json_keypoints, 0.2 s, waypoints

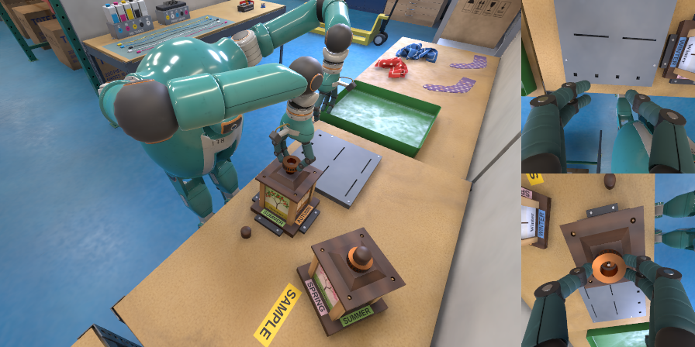R 432 -37 190, 0 -1 -100, -99 15 0, 39, tips 0 -28 145, 12 28 146, -12 29 147. L 373 242 176, 0 -1 -100, 1 -100 1, 49, tips 0 34 145, 12 -33 146, -12 -33 147. Base. Camera 658 -465 647, -42 54 -73, 78 62 1
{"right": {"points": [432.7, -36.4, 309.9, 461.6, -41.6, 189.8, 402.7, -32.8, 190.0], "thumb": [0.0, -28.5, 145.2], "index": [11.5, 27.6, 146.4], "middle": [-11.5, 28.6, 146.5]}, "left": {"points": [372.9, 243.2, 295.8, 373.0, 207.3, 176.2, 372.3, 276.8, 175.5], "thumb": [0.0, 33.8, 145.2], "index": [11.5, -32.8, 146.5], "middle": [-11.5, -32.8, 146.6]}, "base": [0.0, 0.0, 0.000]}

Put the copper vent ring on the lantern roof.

{"right": {"points": [432.8, -37.5, 299.3, 454.0, -40.9, 179.2, 410.1, -33.9, 179.5], "thumb": [0.0, -15.1, 141.2], "index": [11.5, 17.6, 143.9], "middle": [-11.5, 16.8, 143.6]}, "left": {"points": [373.3, 241.1, 295.9, 373.0, 207.4, 175.6, 372.2, 276.4, 176.1], "thumb": [0.0, 33.2, 145.1], "index": [11.5, -32.6, 146.4], "middle": [-11.5, -33.1, 146.5]}, "base": [0.4, -0.6, 0.000]}
